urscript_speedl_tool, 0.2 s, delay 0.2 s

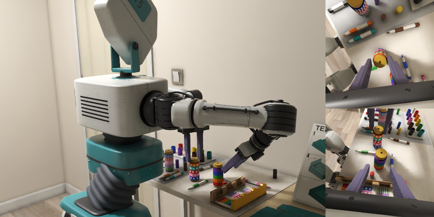R 245 518 1352, -47 71 53, 74 0 67, 58. L 111 514 1466, -1 100 0, 88 1 47, 46. Base. Camera 618, -1 20 98, 100 4 0

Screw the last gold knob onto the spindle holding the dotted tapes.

speedl(in_tool([0.000, 0.000, 0.000, 0.00, 0.00, 0.00]), a=5) # right
rq_move(140) # right
speedl(in_tool([0.001, -0.001, -0.001, -0.03, -0.01, -1.97]), a=5) # left
rq_move(164) # left
set_base([0.000, 0.000, 0.00])
